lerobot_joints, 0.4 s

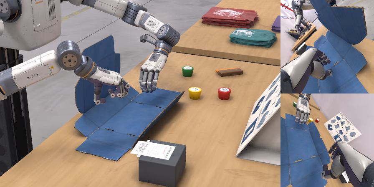R joints 26 53 -19 113 69 -66 -8, 531 -246 947, 11 11 -99, 75 65 16, 27, tips 16 17 106, 16 76 108, 6 43 74, -10 40 66, -22 39 60. L joints 58 38 -68 87 105 -65 -63, 514 80 862, -3 -14 -99, 15 98 -14, 21, tips 15 -27 124, 21 -63 125, 4 -65 125, -12 -64 122, -27 -67 109. Torso joints 694. Base. Camera 1137 -1439 1571, -36 84 -41, 92 39 0
{"right_j1.pos": 25.6, "right_j2.pos": 52.9, "right_j3.pos": -19.4, "right_j4.pos": 113.4, "right_j5.pos": 69.2, "right_j6.pos": -66.2, "right_j7.pos": -8.5, "right_grip.pos": 29, "right_thumb_x.pos": 16.0, "right_thumb_y.pos": 17.4, "right_thumb_z.pos": 106.4, "right_index_x.pos": 16.1, "right_index_y.pos": 76.3, "right_index_z.pos": 107.7, "right_middle_x.pos": 6.2, "right_middle_y.pos": 43.4, "right_middle_z.pos": 74.2, "right_ring_x.pos": -9.8, "right_ring_y.pos": 40.3, "right_ring_z.pos": 65.8, "right_little_x.pos": -21.6, "right_little_y.pos": 38.9, "right_little_z.pos": 59.6, "left_j1.pos": 58.0, "left_j2.pos": 37.9, "left_j3.pos": -68.4, "left_j4.pos": 87.4, "left_j5.pos": 104.6, "left_j6.pos": -65.4, "left_j7.pos": -63.2, "left_grip.pos": 22, "left_thumb_x.pos": 15.0, "left_thumb_y.pos": -27.4, "left_thumb_z.pos": 124.4, "left_index_x.pos": 21.4, "left_index_y.pos": -62.5, "left_index_z.pos": 125.5, "left_middle_x.pos": 3.8, "left_middle_y.pos": -65.0, "left_middle_z.pos": 125.0, "left_ring_x.pos": -12.3, "left_ring_y.pos": -63.6, "left_ring_z.pos": 121.8, "left_little_x.pos": -27.4, "left_little_y.pos": -66.5, "left_little_z.pos": 109.4, "t1.pos": 693.8, "forward.pos": 0.0, "left.pos": 0.0, "turn_left.pos": 0.0}

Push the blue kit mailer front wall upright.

{"right_j1.pos": 44.9, "right_j2.pos": 31.9, "right_j3.pos": -38.2, "right_j4.pos": 100.1, "right_j5.pos": 42.5, "right_j6.pos": -82.4, "right_j7.pos": 12.0, "right_grip.pos": 29, "right_thumb_x.pos": 15.9, "right_thumb_y.pos": 17.2, "right_thumb_z.pos": 106.3, "right_index_x.pos": 15.9, "right_index_y.pos": 76.4, "right_index_z.pos": 107.8, "right_middle_x.pos": 6.2, "right_middle_y.pos": 43.4, "right_middle_z.pos": 74.3, "right_ring_x.pos": -10.7, "right_ring_y.pos": 39.9, "right_ring_z.pos": 65.9, "right_little_x.pos": -21.4, "right_little_y.pos": 38.9, "right_little_z.pos": 59.6, "left_j1.pos": 55.3, "left_j2.pos": 29.7, "left_j3.pos": -67.5, "left_j4.pos": 85.6, "left_j5.pos": 107.7, "left_j6.pos": -64.6, "left_j7.pos": -67.2, "left_grip.pos": 7, "left_thumb_x.pos": 15.1, "left_thumb_y.pos": -35.5, "left_thumb_z.pos": 124.4, "left_index_x.pos": 21.4, "left_index_y.pos": -54.5, "left_index_z.pos": 125.5, "left_middle_x.pos": 3.8, "left_middle_y.pos": -56.7, "left_middle_z.pos": 125.1, "left_ring_x.pos": -12.3, "left_ring_y.pos": -54.4, "left_ring_z.pos": 121.8, "left_little_x.pos": -27.7, "left_little_y.pos": -56.8, "left_little_z.pos": 109.4, "t1.pos": 693.6, "forward.pos": 0.0, "left.pos": 0.1, "turn_left.pos": 0.0}
